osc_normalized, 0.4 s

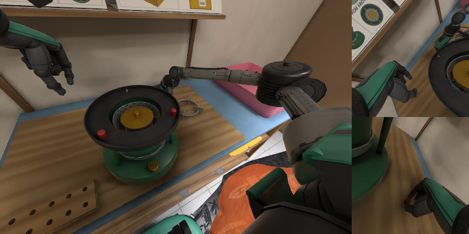R 605 -200 30, 1 0 -100, 60 80 0, 6, tips 15 31 124, 16 61 126, 7 43 74, -10 40 66, -21 39 59. L 499 58 276, 0 0 -100, -94 34 1, 17, tips 15 -25 124, 15 -69 126, 6 -43 74, -10 -40 66, -21 -39 60. Base. Head -29 37. Camera 142 -40 452, 60 -38 -70, -47 -88 7

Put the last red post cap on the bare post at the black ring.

[0.000, 0.000, 0.000, 0.000, 0.000, 0.000, 1.00, 0.003, 0.034, -0.014, 0.002, -0.035, -0.012, 0.000, 0.001, -0.011, 0.000, 0.000, -0.013, 0.001, 0.000, -0.012, 0.000, 0.000, 0.000, 0.000, 0.000, 0.000, 0.65, 0.000, 0.000, 0.000, 0.000, 0.000, 0.000, 0.000, 0.000, 0.000, 0.000, 0.000, 0.000, 0.000, 0.000, 0.000, 0.000, 0.000, 0.000, 0.000, 0.000]
